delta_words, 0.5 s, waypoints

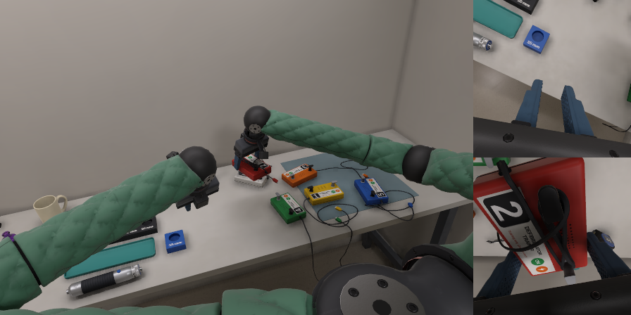R -16 652 985, -21 93 31, -82 0 -58, 79. L -162 569 673, -21 87 45, 88 -4 48, 26. Camera 845, -4 54 84, 100 8 0

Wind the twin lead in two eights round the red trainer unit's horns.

R right 87 up 30 away 83 tipnear 1 ccw 10 close 12 L right 39 down 3 away 14 cw 2
